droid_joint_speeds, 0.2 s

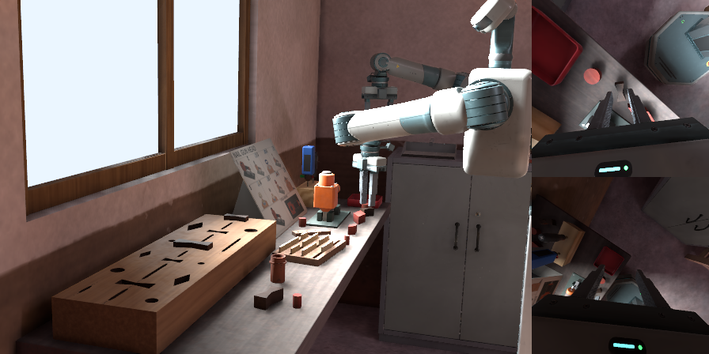R joints 100 75 -85 102 -84 104 -92, 515 -523 289, 0 0 -100, -87 -50 0, 73. L joints 77 -18 -95 74 78 -86 147, 480 -263 53, 0 0 -100, -82 58 0, 35. Torso joints 702. Base. Camera -58 2010 528, 37 -91 -17, -92 -38 2

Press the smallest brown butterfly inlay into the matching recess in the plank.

[0.00, 0.00, 0.00, 0.00, 0.00, 0.00, 0.00, 0.43, -0.08, -0.01, -0.06, -0.06, -0.06, 0.06, -0.03, 0.72, 0.000, 0.000, 0.000, 0.00]
